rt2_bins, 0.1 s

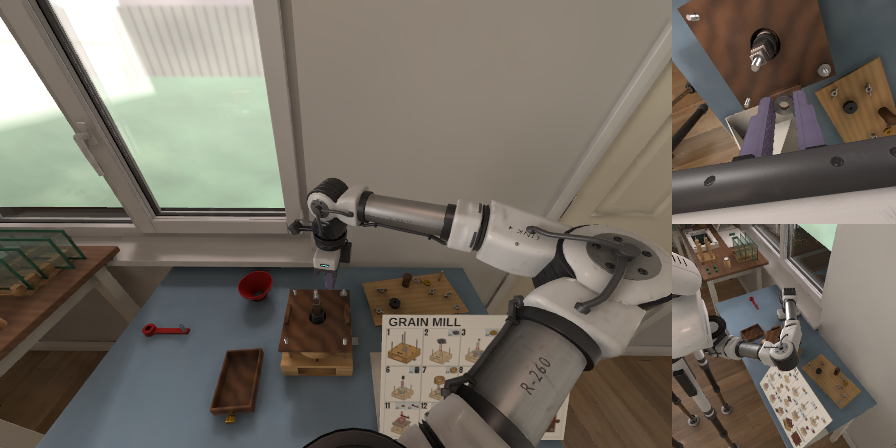R 622 96 275, 1 0 -100, 100 0 1, 20. Base. Camera 255 16 721, 79 15 -60, 18 -98 0

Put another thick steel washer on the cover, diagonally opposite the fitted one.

0 115 140 134 128 128 128 255 128 128 128
